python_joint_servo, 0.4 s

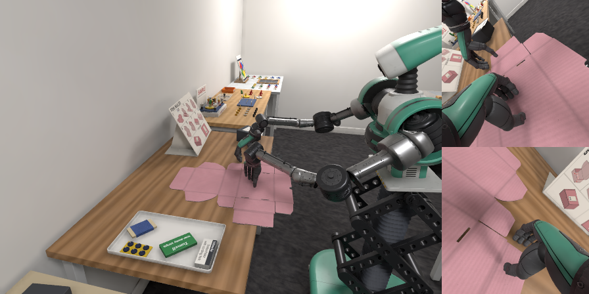R joints 54 29 -42 73 38 -74 22, 618 -204 801, -20 -2 -98, 98 7 -20, 52, tips 15 13 124, 21 80 125, 4 80 125, -12 80 121, -28 82 109. L joints 59 19 -55 68 77 -69 -52, 547 8 797, 1 1 -100, -9 100 1, 40, tips 15 -20 124, 21 -75 124, 4 -74 124, -12 -76 122, -28 -79 109. Torso joints 241. Base. Camera 447 1092 1437, 22 -89 -40, -97 -24 1
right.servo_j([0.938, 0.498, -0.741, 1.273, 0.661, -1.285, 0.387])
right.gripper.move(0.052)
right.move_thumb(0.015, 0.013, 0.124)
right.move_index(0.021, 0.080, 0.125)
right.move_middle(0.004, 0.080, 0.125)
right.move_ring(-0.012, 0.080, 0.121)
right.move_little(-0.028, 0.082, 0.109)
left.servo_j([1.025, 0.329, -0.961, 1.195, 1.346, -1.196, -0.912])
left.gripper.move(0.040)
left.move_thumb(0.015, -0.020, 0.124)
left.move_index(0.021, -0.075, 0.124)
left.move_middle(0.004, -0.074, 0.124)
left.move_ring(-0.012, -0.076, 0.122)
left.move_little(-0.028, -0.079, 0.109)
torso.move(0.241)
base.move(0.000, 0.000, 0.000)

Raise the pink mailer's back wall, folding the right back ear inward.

right.servo_j([0.913, 0.519, -0.738, 1.314, 0.665, -1.302, 0.398])
right.move_ring(-0.012, 0.081, 0.121)
right.move_little(-0.028, 0.083, 0.109)
left.servo_j([1.013, 0.318, -0.975, 1.157, 1.334, -1.183, -0.933])
left.move_thumb(0.015, -0.020, 0.125)
left.move_index(0.021, -0.074, 0.125)
left.move_middle(0.004, -0.074, 0.125)
torso.move(0.240)
